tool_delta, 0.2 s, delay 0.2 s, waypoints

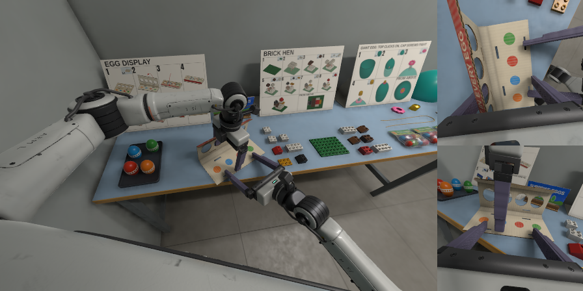R 90 477 304, -54 36 76, 82 0 58, 128. L 33 465 335, -2 100 2, 59 2 -81, 118. Base. Head 10 50. Camera 493, 0 77 64, 100 0 0

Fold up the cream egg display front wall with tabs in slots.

R479500507500494500501 L501536507497501501497 B500500500 E500500
